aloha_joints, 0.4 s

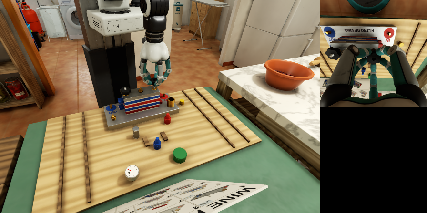R joints 7 23 129 0 28 -30, 456 -45 161, 0 0 -100, 92 39 0, 31, tips 0 -23 146, 23 -7 146, 13 20 146, -14 19 146, -22 -7 146. Torso joints 754. Base. Camera 914 -370 481, -61 48 -63, 60 80 3
[0.116, 0.400, 2.253, 0.002, 0.489, -0.515, 0.20, 0.000, -0.023, 0.146, 0.023, -0.007, 0.146, 0.013, 0.020, 0.146, -0.014, 0.019, 0.146, -0.022, -0.007, 0.146, 0.754, 0.000, 0.000, 0.000]

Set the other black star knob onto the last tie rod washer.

[0.113, 0.403, 2.258, -0.006, 0.475, -1.345, 0.10, 0.000, -0.008, 0.138, 0.004, -0.002, 0.135, 0.002, 0.003, 0.135, -0.004, 0.001, 0.135, -0.003, 0.001, 0.135, 0.754, 0.000, 0.000, 0.000]
